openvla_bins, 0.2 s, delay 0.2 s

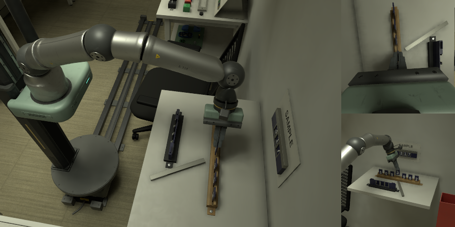R 149 92 797, -7 88 47, -99 -13 10, 3. Base. Camera 785, 0 -61 -79

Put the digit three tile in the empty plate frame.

101 108 141 128 128 128 0 128 128 128
